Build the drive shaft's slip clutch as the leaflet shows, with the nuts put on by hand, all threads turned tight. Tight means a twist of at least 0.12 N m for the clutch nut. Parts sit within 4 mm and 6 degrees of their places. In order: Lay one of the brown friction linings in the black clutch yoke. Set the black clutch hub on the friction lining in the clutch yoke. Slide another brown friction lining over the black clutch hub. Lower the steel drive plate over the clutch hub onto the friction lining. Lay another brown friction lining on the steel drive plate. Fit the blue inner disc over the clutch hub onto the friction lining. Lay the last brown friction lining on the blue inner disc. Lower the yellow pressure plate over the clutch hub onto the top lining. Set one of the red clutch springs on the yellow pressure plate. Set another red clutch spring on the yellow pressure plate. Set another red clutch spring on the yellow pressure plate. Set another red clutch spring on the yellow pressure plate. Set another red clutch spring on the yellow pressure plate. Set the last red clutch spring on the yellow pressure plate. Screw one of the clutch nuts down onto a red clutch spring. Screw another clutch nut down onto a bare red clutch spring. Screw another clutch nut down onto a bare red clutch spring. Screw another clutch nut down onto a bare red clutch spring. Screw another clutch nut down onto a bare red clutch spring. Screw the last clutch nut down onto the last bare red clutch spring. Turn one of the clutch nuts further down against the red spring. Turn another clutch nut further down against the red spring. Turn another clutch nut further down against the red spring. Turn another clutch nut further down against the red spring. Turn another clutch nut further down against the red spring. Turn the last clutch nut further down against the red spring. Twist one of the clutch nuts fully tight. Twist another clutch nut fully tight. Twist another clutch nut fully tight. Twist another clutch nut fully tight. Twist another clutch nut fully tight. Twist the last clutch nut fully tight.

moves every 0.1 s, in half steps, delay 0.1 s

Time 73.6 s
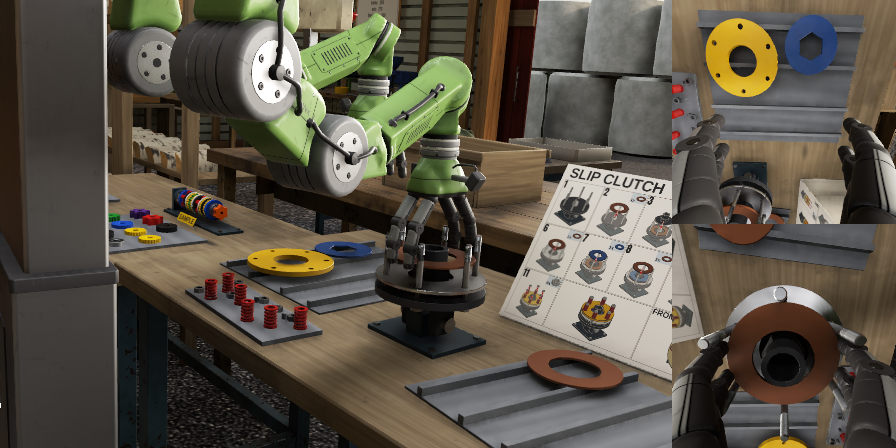C513 R541574531502600498421500438121t519431648i518568648m482567647r482432648e495529472 L517554608500600500579500562126t518574647i518426647m482426646r482575647e459511561

R498522499
R499508497
hold
hold
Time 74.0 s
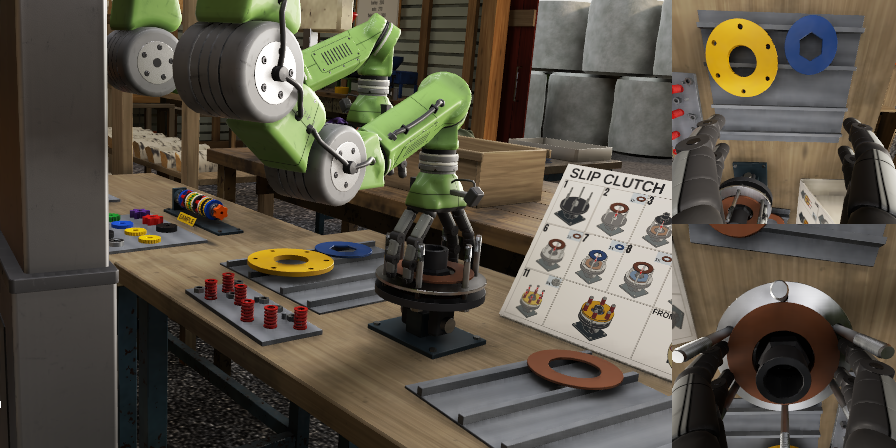C513 R541577531502600498421500438121t519431648i518568648m482567647r482432648e494531472 L517554608500600500579500562126t518574647i518426647m482426646r482575647e459511561

hold
Rt499506501i501492502m501491502r501510503 L497504505500490500500
Rt500499500i500500501m500500501r500500501 L495512513500480500500
R498496499i500501500m500501500r500499500 L494516519500472500500
R498490499t500498500i500501500m500501500r500499500 L493520524500468500500
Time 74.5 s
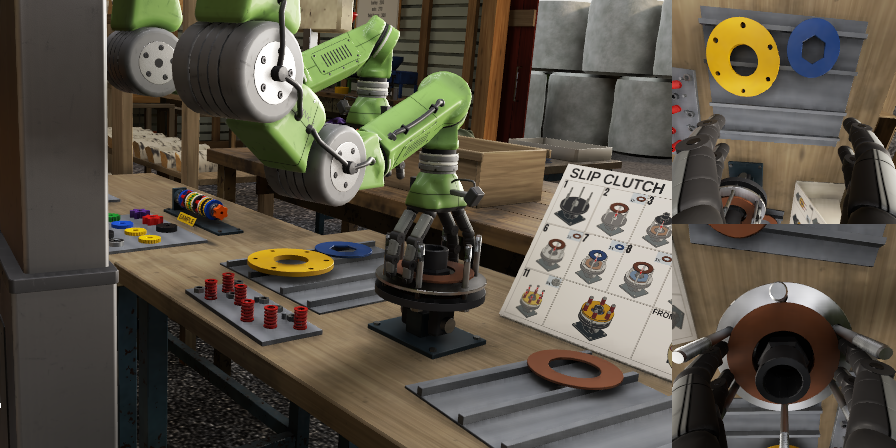C513 R541577531502600498421500438123t518430647i518569648m482569647r482430648e494531472 L517556610500600499572500569126t518574647i518426647m482426646r482575647e459513563

R498468499t500498500i500501500m500501500r500499500 L491522527501464498500
R499444497m500502500 L490522526501464498500
R499420497i500502500m500503500r500499500 L491522525502464501500
R505408491t500499500i500502500m500503500r500498500 L492522526502464501500
